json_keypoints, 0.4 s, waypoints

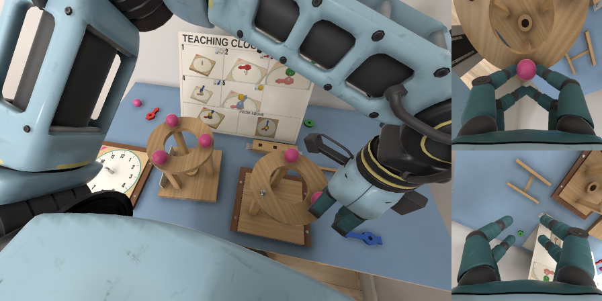R 483 -202 250, 0 0 -100, -66 75 0, 40, tips 18 -29 131, 19 28 131, -19 27 130, -19 -28 131. L 257 -122 204, -4 -7 -100, 90 -44 -1, 21, tips 19 18 130, 19 -19 131, -19 -6 126, -19 4 126. Head 21 58. Camera 117 23 517, 49 19 -85, 36 -93 0
{"right": {"points": [482.0, -202.1, 370.0, 502.5, -224.7, 250.1, 462.6, -179.4, 249.9], "thumb": [18.5, -28.6, 130.6], "index": [18.6, 28.1, 130.9], "middle": [-18.6, 27.1, 130.3], "ring": [-18.6, -27.7, 130.7]}, "left": {"points": [261.7, -112.9, 323.8, 275.1, -130.6, 204.1, 238.1, -112.7, 204.4], "thumb": [19.2, 18.0, 130.1], "index": [18.6, -19.3, 131.1], "middle": [-18.6, -5.5, 125.6], "ring": [-18.6, 4.5, 125.6]}, "head": [0.372, 1.014]}

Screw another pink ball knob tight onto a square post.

{"right": {"points": [482.1, -202.0, 369.9, 502.6, -224.8, 250.0, 462.7, -179.4, 249.8], "thumb": [18.5, -28.4, 130.6], "index": [18.6, 27.8, 130.9], "middle": [-18.6, 27.4, 130.4], "ring": [-18.6, -28.0, 130.8]}, "left": {"points": [257.5, -105.2, 323.3, 246.4, -118.5, 203.8, 247.5, -92.3, 203.7], "thumb": [18.9, -8.4, 117.6], "index": [18.6, 19.5, 108.2], "middle": [-18.6, 16.9, 111.0], "ring": [-18.6, -17.8, 111.0]}}
